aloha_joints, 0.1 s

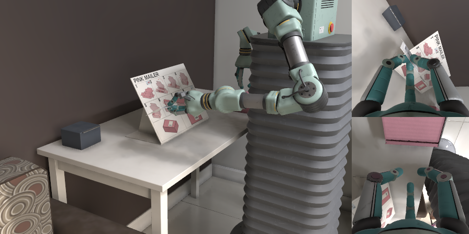R joints 40 39 -60 127 106 -135 -34, 352 -171 923, 0 0 -100, -92 39 -1, 37, tips 0 -27 147, 23 13 146, -23 13 147. L joints -43 25 24 122 -133 12 -20, 341 431 954, 97 3 -26, 26 1 97, 0, tips 0 7 147, 6 -4 147, -6 -4 146. Torso joints 494. Base. Camera -555 1604 1373, 57 -76 -30, -80 -60 0
[-0.754, 0.435, 0.412, 2.132, -2.328, 0.218, -0.346, 0.00, 0.000, 0.007, 0.147, 0.006, -0.004, 0.147, -0.006, -0.004, 0.146, 0.698, 0.680, -1.054, 2.221, 1.848, -2.353, -0.592, 0.26, 0.000, -0.027, 0.147, 0.023, 0.013, 0.146, -0.023, 0.013, 0.147, 0.494, 0.000, 0.000, 0.000]

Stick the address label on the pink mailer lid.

[-0.754, 0.443, 0.410, 2.123, -2.320, 0.211, -0.342, 0.00, 0.000, -0.003, 0.142, -0.005, 0.003, 0.140, 0.003, 0.002, 0.140, 0.704, 0.673, -1.060, 2.218, 1.850, -2.357, -0.584, 0.26, 0.000, -0.026, 0.146, 0.022, 0.013, 0.146, -0.023, 0.013, 0.146, 0.494, -0.020, -0.050, -0.055]
